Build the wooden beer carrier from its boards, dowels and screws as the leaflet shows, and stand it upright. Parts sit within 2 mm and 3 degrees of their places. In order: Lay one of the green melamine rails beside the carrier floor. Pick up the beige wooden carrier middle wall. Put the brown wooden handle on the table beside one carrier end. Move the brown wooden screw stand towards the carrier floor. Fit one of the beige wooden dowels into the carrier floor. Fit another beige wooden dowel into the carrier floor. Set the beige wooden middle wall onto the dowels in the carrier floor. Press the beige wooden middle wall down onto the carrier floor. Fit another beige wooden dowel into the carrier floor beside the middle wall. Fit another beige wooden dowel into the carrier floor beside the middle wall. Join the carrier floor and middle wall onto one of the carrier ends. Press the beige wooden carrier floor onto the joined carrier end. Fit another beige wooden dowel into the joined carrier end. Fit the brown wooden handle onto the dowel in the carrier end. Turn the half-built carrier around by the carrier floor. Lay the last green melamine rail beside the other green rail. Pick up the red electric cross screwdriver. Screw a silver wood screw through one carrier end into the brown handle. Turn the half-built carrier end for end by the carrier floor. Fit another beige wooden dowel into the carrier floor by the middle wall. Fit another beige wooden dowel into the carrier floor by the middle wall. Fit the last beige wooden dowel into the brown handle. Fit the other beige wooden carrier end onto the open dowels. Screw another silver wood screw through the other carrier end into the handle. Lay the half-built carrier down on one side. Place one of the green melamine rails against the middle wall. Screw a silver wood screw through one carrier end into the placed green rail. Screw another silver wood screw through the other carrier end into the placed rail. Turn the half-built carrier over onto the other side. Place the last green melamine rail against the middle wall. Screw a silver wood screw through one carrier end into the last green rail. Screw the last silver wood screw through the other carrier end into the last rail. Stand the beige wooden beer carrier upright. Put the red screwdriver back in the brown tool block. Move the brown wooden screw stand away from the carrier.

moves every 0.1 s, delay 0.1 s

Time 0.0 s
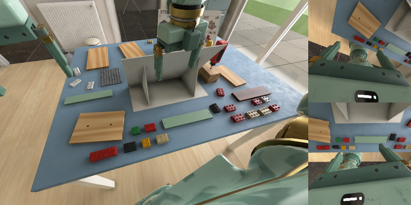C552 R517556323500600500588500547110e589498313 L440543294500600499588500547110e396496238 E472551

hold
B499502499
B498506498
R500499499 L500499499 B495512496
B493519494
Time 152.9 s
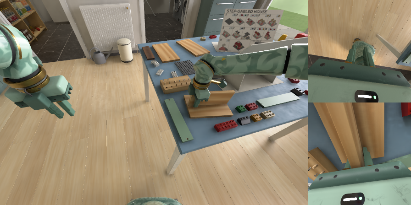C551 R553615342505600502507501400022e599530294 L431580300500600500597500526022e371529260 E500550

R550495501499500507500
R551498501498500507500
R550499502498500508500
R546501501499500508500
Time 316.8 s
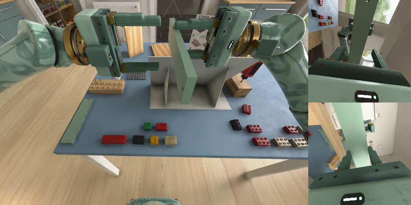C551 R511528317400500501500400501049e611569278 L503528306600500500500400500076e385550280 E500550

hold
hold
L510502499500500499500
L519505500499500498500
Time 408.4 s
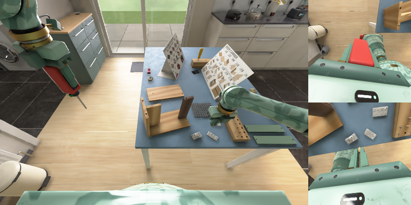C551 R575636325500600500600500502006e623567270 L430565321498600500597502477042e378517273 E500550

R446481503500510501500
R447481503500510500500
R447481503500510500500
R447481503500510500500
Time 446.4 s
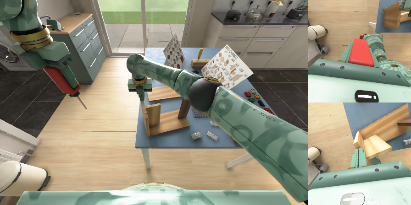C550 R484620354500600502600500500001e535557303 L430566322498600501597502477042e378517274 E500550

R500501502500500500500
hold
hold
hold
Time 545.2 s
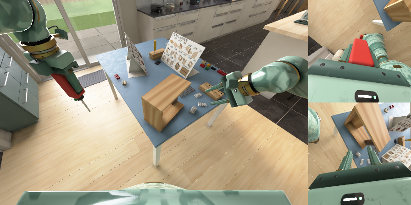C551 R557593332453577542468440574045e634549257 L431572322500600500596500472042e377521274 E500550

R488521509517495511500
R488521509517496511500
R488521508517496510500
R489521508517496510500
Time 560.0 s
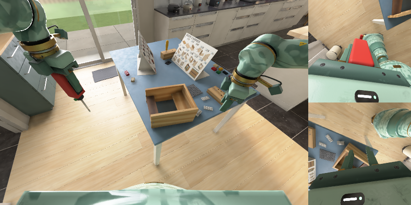C551 R570593321500600500455500411037e622520273 L431571322500600500596500472042e376521277 E500550

B489452568
B489452569
B490453568
B490454565
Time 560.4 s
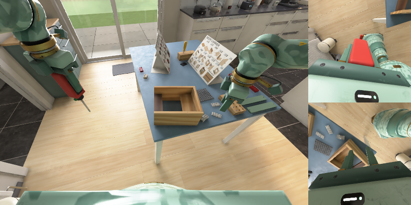C551 R570593321500600500455500411037e621520273 L430571322500600500596500472042e376521278 E500550

B490457560
R500500500 B491462553
B493469545
B494475536
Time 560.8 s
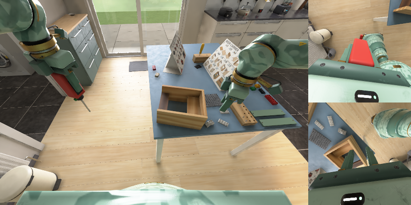C551 R570594321500600500455499411037e621520274 L430571322500600500596500472042e376521277 E500550

B495483524
B497491512
B500494504
B503489500
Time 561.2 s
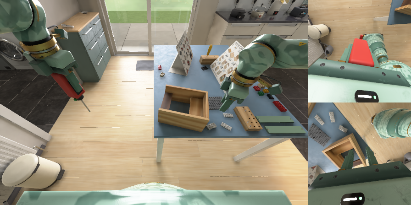C551 R570594321500600500455499411037e622520275 L430571322500600500596500472042e377521274 E500550

B505479499
B508468499
B510458500
B512450500
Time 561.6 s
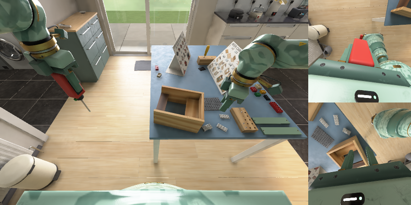C551 R570593321500600500455500411037e623520275 L431571322500600500596500472042e378521274 E500550

B513444500
B514439499
B514436499
B515436500
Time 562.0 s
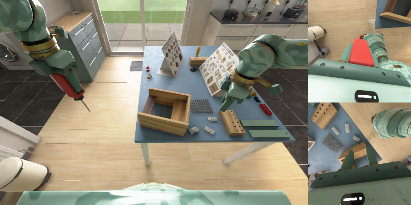C551 R570593321500600500455500411037e620520274 L431571322500600500596500472042e374521273 E500550

B515438500
B514441500
B512447500
B510455500
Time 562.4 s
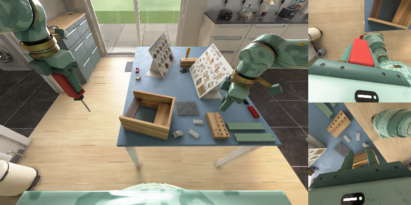C551 R570594321499600500455499411037e619520274 L430571322499600500596500472042e374521273 E500550

B508463500
B506474499
B504485499
hold
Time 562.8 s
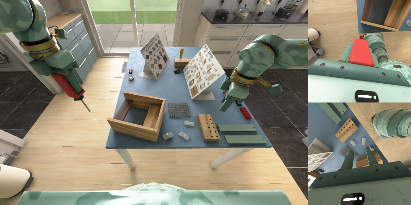C551 R570594321499600500455499411037e622520275 L430571322499600500596501472042e376521274 E500550

hold
hold
hold
hold
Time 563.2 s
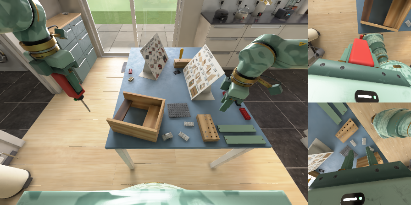C551 R570593321500600500455500411037e623520275 L431571322500600500596500472042e377521274 E500550

hold
hold
hold
hold
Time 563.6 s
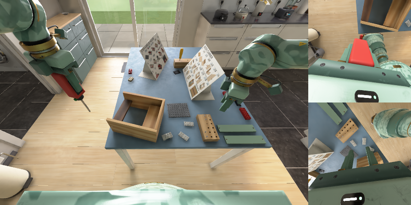C551 R570594321500600500455499411037e623520275 L431571322500600500596500472042e377521274 E500550

hold
hold
R500504499e502510500 L500503500e500504501
R500512500e504524501 L500511500e500512501
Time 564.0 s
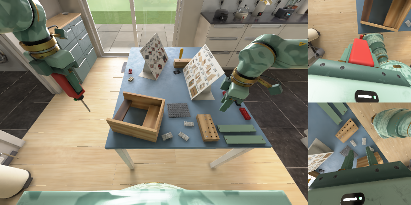C551 R570594321500600500455499411037e623521275 L431572322500600500596500472042e377521274 E500550

R500521500e505536502 L500519500e499521502
R500526500e505540502 L500525500e498526503
R500525500e504536502 L500525500e498524503
R500520499e503529502 L500519499e499519502
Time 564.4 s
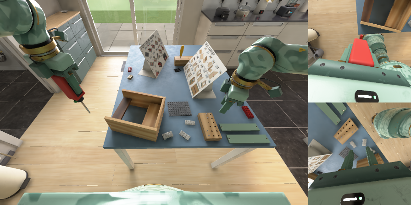C551 R570595320500600499455499411037e624525274 L430573320500600500596500472042e377522273 E500550

R500519499e503529502 L500517498e499519502
R501518499e503529501 L500517499e499519502
R501517499e503530501 L500517500e499519502
R500513499e503530501 L501512499e499519502
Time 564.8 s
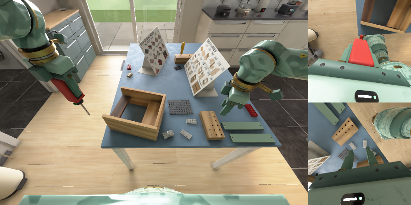C551 R570596318500600500455500411037e626530272 L430573318500600500596500472042e376522271 E500550

Re502521501
hold
hold
hold
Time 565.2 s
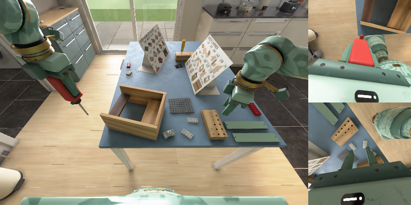C551 R570593316500600500455500411037e627533271 L431571317500600500596500472042e376522271 E500550

hold
R511509499500498500539
R524517499500495500500 L500499499
R535525498500492500500
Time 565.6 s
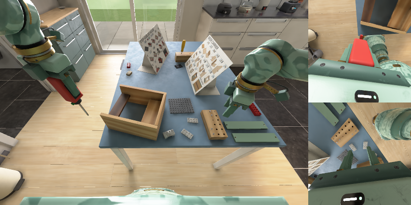C551 R575597316500600500458499409073e629535268 L431571317500600500596500472042e376522271 E500550

R542530498500490500500
R545533498500490500500
R545532498500490500500
R545533498500490499500
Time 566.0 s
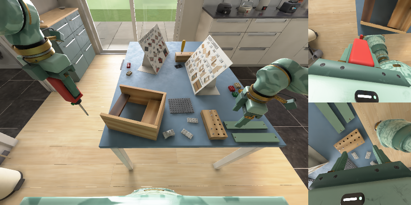C551 R593610316499600499472499404076e634539258 L431571317500600500596500472042e376522270 E500550

R545533498501490499500
R546533498501490500500
R545532498500490500500
R545532498500490499500
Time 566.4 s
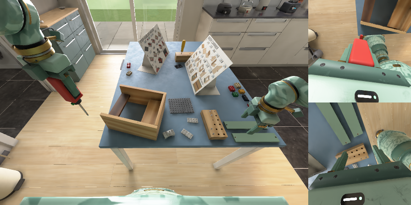C551 R612624315499600500486499401076e636543252 L431571317500600500596500472042e376522271 E500550

R544533498501490499500
R540535499501491500500
R534537499500493500500
R521535500500495499500
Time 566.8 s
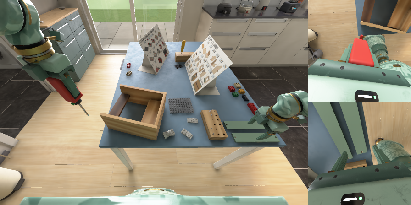C551 R627637315500600500498500400076e636545252 L431571317500600500596500472042e376522271 E500550

R507528500
R500516500501500500500
hold
hold
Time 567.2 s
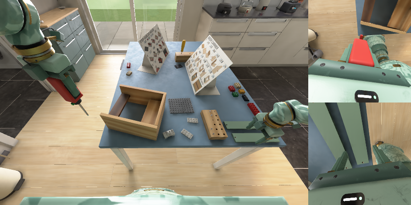C551 R631647315500600500501500400076e634550256 L431571317500600500596500472042e376522271 E500550

hold
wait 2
R499500500
hold
hold
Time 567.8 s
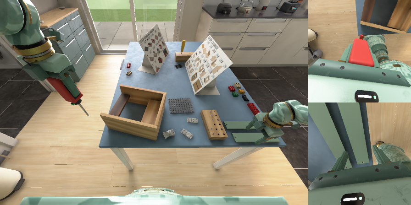C551 R631647315500600500501500400076e634550256 L431571317500600500596500472042e376522271 E500550

R500499500
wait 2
R498511501e496502509
R496522501
R497524501
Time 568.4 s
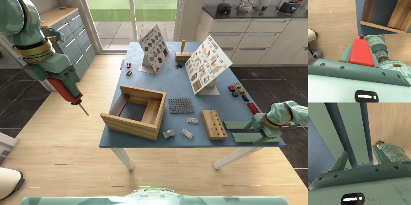C551 R630651315500600500501500400076e633550257 L431571317500600500596500472042e376523271 E500550

R499519500
R500511500
hold
hold
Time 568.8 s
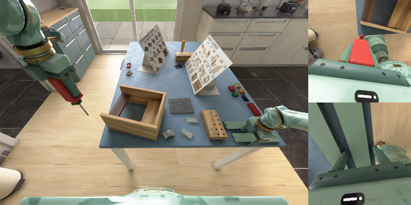C551 R629658316500600500501500400076e631554261 L431571317500600500596500472042e376523271 E500550

hold
R500499500500501500460
R500499500500501500460
R500500500500500500460
R500500499500499500490
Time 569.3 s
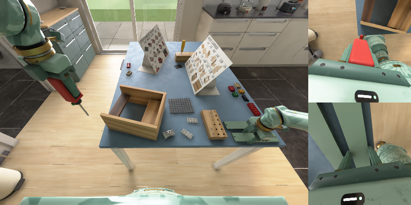C551 R629658316500600500500500400049e631554261 L431571317500600500596500472042e376523271 E500550

R500500499500500500490
R500500499500500500490
hold
hold
hold
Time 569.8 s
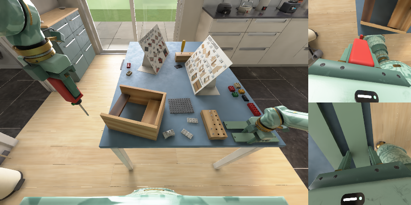C551 R629658316500600500500500400049e631554261 L431571317500600500596500472042e376523271 E500550

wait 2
R500486500
R499472500
R492458501501498500500
R485451501500496500500
